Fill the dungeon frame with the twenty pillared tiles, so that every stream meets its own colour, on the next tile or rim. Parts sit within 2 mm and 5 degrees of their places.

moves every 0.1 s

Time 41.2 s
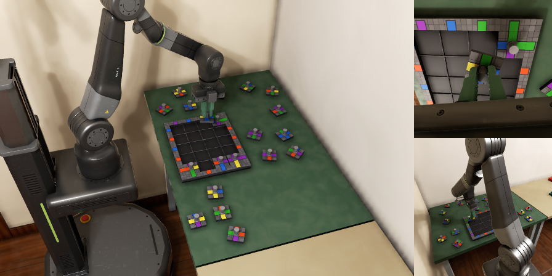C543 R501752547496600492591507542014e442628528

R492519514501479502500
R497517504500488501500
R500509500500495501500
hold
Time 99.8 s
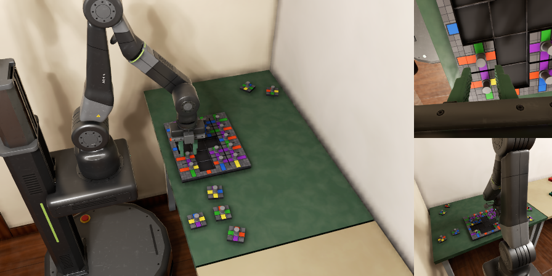C543 R486756501500600500599500514034e433622508

R519487463500528500500
R522495458500535500500
R523499455500537500500
R524500455500538500500
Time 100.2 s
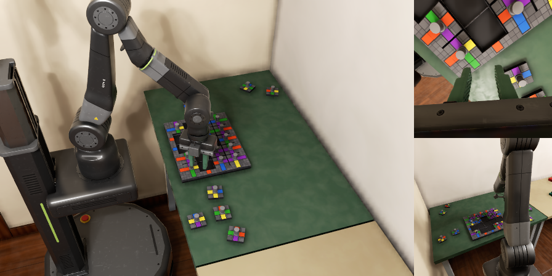C543 R496753482500600501593500463034e438623502

R523500455499538500500
R523500455499538500500
R523500455499538500500
R523501456500537500500
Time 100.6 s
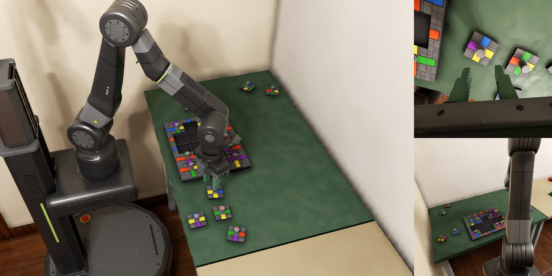C543 R506753462500600500557500418034e448628494

R521502459500533500500
R518504463499528500500
R513509474499519500500
R507512486499510499500
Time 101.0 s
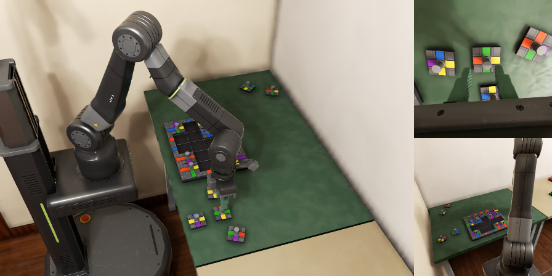C543 R513757448499600501524501403034e457633485

R502507495499504499500
hold
R499499501500500500500
hold
R500501501500500500494
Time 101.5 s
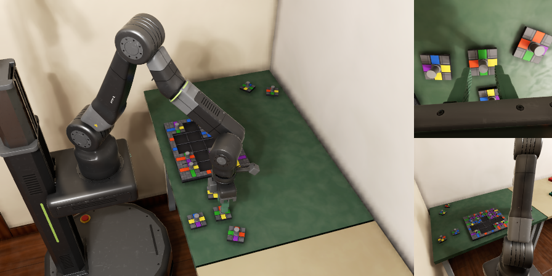C543 R514758447500600500522500402034e459634484

R500509501
R499516500
R499516500
R499512501500500500494
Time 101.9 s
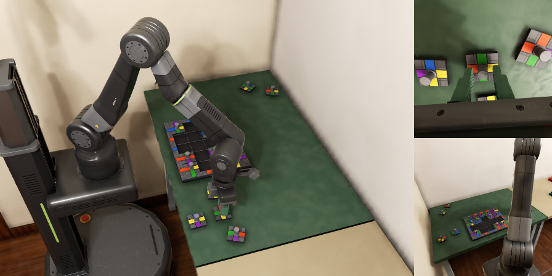C543 R514764447500600500522500402028e462637483

hold
R499501501500500499494
hold
R499499500500500500494
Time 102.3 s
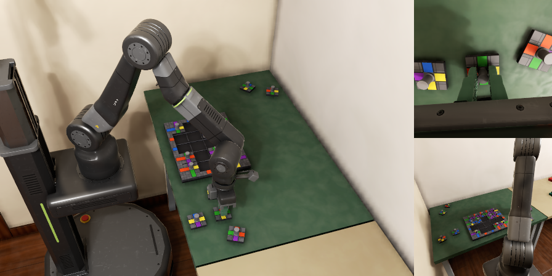C543 R514765447500600500522500402016e463637482

hold
hold
hold
R499498501500500500495
R499489501
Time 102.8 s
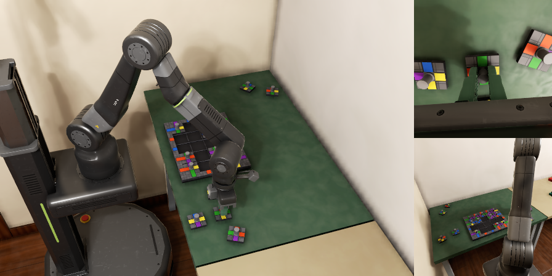C543 R514765447500600500522501402014e463637482

R498479502500499500500
R495469508499494499500
R492465517499488499500
R486473530499481499500
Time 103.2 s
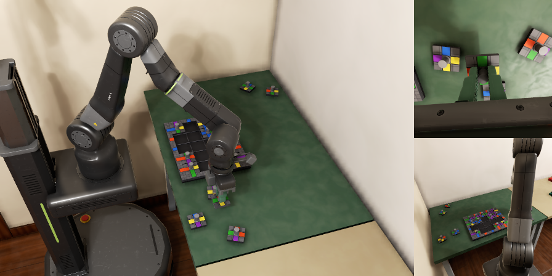C543 R512752452501600499534499406014e454631487

R481485541499476499500
R479494546499475499500
R479498547499475499500
R478499547499475500500
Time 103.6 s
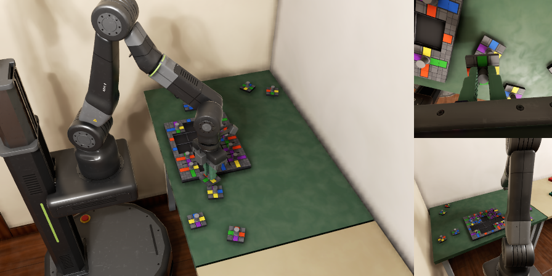C543 R503749472503600498567496426014e443625497

R478499547499474500500
R479500547499474499500
R478500547499475499500
R478499547499475500500
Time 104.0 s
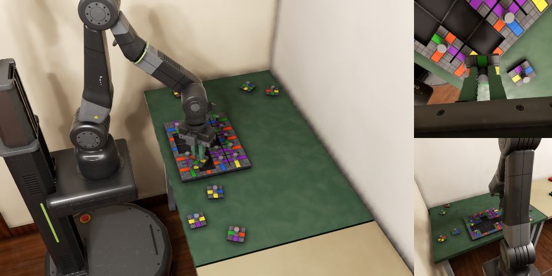C543 R494749493505600496590494457014e432622505

R479499547499475500500
R479500547499475500500
R479500547499475500500
R480500547498474499500
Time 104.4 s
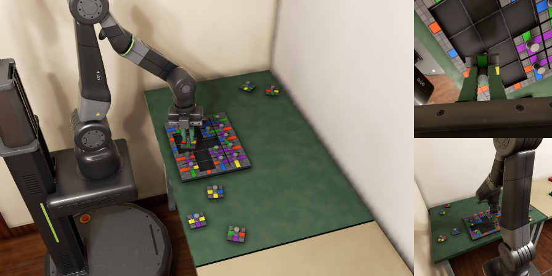C543 R485749514507600495600493495014e423620509

R480502546498475499500
R481509541499478500500
R485517533499482501500
R492521519499488501500
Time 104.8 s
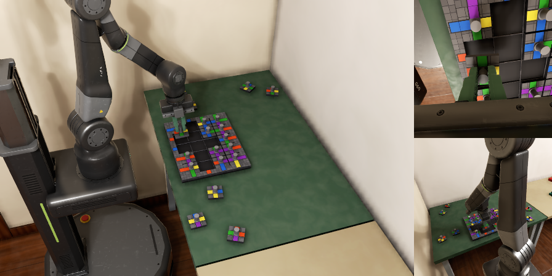C543 R477754530508599494596493526014e422620514

R498519508500493500500
R500511501
hold
R500500500500500500500
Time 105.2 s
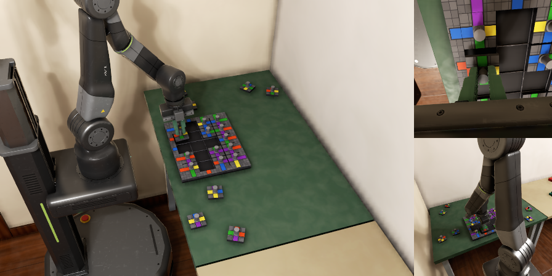C543 R477759531509600495595493530014e426622518

hold
hold
R499501500
R499503501
